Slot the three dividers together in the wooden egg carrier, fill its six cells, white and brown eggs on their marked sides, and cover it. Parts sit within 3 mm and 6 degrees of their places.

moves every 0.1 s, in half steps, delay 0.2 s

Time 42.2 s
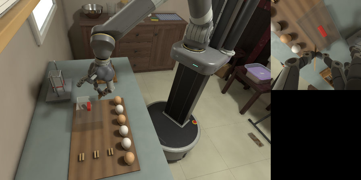C542 R466631401490599505413489548000t500487676i530611667m500509678r470611667e552507422

R478500603502528500500
R480500605500528500500
R480502605500530500500e480500521
R480504605502530500500
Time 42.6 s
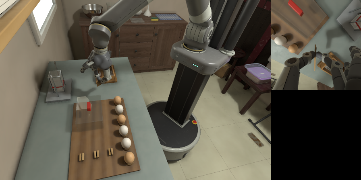C542 R462631424492599507425489565000t500487676i530611667m500509678r470611667e548505428

R482508603502528500500
R482510603502528500500
R484516605502528500500
R487524597500526500500
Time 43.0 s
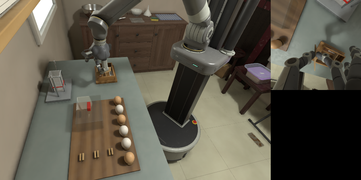C542 R458632447494599509442489580000t500487676i530611667m500509678r470611667e542506432

R492534576500520500500
R496540554500514500500
R498536526
R499528510
